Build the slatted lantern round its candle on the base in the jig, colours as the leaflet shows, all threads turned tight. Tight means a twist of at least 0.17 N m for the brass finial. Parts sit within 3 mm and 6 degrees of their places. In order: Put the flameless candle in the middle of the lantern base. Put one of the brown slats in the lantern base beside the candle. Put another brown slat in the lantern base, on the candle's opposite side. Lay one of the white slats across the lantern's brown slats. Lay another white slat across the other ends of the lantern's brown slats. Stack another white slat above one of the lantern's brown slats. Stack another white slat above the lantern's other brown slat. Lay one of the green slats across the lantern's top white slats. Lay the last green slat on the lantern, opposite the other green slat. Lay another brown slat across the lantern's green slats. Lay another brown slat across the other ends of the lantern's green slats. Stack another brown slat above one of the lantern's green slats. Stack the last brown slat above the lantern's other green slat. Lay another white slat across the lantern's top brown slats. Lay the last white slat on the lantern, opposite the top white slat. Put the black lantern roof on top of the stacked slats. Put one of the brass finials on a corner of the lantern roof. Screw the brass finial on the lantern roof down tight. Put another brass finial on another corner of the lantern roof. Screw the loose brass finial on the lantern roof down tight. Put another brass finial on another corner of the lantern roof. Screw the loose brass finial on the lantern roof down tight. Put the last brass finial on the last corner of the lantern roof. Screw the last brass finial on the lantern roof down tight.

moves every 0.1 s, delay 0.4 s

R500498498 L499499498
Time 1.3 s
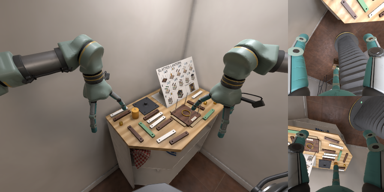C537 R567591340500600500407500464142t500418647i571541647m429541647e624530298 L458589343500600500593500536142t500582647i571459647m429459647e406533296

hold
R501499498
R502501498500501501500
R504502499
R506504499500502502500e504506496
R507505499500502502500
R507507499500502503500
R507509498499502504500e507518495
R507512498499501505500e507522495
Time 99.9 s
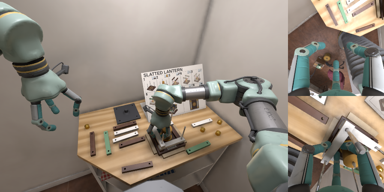C537 R516632349496600499594504535024t500477647i516511645m485511645e587561338 L434571322500600500593500536064t500540647i535480647m466480647e383521274

R499496499t500500499i504500500m496500500
R499485499t500495499i509503501m491503501
R500471499t500493500i510504502m489504502
R501453499t500494500i509504502m490503502
R504443500i504502501m495502501
R517445505t500499500
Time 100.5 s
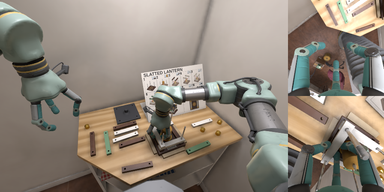C537 R516633350496600499594504535027t500476647i517512645m484512645e586561338 L434571322500600500593500536064t500540647i535480647m466480647e383521274

R533459512
R547482518500504499500
R553502521500509499500
R552514521499520499500
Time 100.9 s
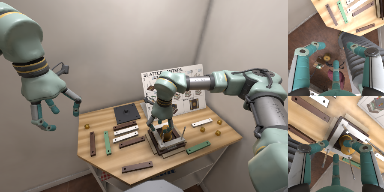C537 R517616350496600499594504535045t500470647i526515647m474515647e588553337 L434571322500600500593500536064t500540647i535480647m466480647e383521274

R549518519499530499500
R546519518499537498500
R544520517500539498500
R543520517500539498500
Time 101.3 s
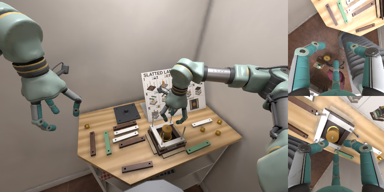C537 R534611357496600499596504528045t500470647i526515647m474515647e599549331 L434571322500600500593500536064t500540647i535480647m466480647e383521274

R544520517500539499500
R544520517500539499500
R544521517500539499500
R544521517500539498500
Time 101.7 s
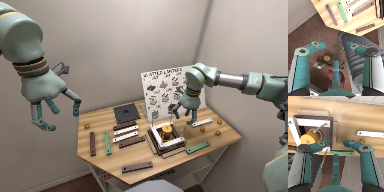C537 R551618364497600499598502482045t500470647i526515647m474515647e608553323 L434571322500600500593500536064t500540647i535480647m466480647e383521274

R543520517500538498500
R539517515501534498500
R533515512501530499500
R525511509501523499500
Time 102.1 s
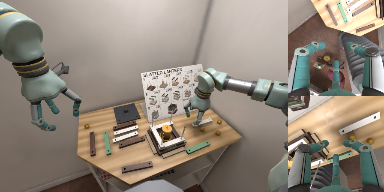C537 R568627371498600499577501436045t500470647i526515647m474515647e614557318 L434571322500600500593500536064t500540647i535480647m466480647e383521274

R518508507500517499500
R510503504500509499500
hold
R500498499
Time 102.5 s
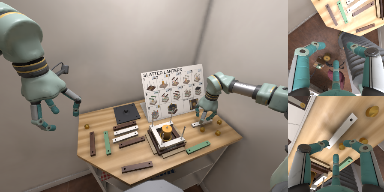C537 R582634377500600500543500410045t500470647i526515647m474515647e615560316 L434571322500600500593500536064t500540647i535480647m466480647e383521274

R499498498501500500500
hold
hold
hold
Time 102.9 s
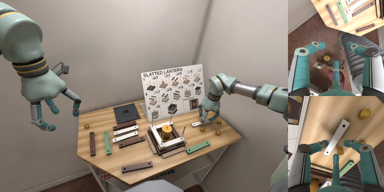C537 R586636379500600500532499405045t500470647i526515647m474515647e615561316 L434571322500600500593500536064t500540647i535480647m466480647e383521274

R500503499
R500509500
R500515500
R500517499
R500515499e495503505
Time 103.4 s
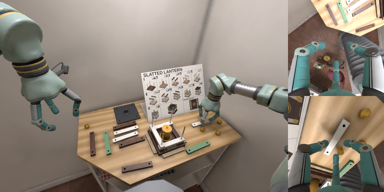C537 R586636379500600500532500405045t500470647i526515647m474515647e615561316 L434571322500600500593500536064t500540647i535480647m466480647e383521274

R500512498
R499508499
R499506498
hold
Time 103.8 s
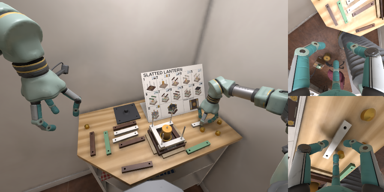C537 R586641379500600500532500405045t500470647i526515647m474515647e615563317 L434571322500600500593500536064t500540647i535480647m466480647e383521274

Rm501500500
hold
hold
Rt500508500i492495500m508496500
